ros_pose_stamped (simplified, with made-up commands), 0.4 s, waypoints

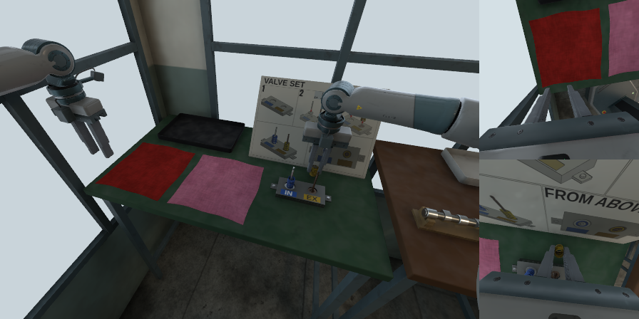R 591 -390 38, 0 0 -100, -50 -87 0, 22. L 710 272 143, 0 0 -100, -53 -85 0, 44. Base. Head -13 41. Camera 139 -20 533, 74 -17 -65, -23 -97 0
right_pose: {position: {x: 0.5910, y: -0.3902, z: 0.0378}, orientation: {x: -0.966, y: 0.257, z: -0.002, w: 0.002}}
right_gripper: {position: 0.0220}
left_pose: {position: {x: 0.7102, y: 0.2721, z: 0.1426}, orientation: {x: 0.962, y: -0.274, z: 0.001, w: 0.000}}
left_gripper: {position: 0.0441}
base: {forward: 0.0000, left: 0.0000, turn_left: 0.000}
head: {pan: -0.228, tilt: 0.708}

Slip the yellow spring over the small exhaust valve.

right_pose: {position: {x: 0.5434, y: -0.3630, z: 0.1402}, orientation: {x: -0.966, y: 0.257, z: -0.001, w: 0.001}}
right_gripper: {position: 0.0004}
left_pose: {position: {x: 0.7100, y: 0.2722, z: 0.1428}, orientation: {x: 0.962, y: -0.274, z: 0.001, w: 0.000}}
base: {forward: 0.0002, left: 0.0000, turn_left: 0.001}
